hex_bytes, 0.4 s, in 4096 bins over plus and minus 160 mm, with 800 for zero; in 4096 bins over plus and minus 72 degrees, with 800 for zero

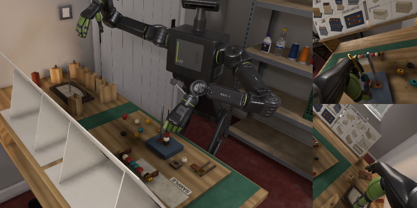R -290 415 1391, 0 100 0, -61 0 -79, 96, tips 15 -12 123, 21 106 124, 4 106 125, -13 107 122, -28 104 102. L 77 705 1005, -30 94 15, 48 1 88, 23, tips 17 -20 107, 17 -72 108, 7 -44 66, -10 -41 58, -22 -41 53. Base. Camera 817, 2 50 87, 100 -5 0

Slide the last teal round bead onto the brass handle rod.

8008008008008008000008008008008008008008008008008008008008008008007888197B2800800800C007FE7F480180080E8017F380784180280783F80280E827800800800
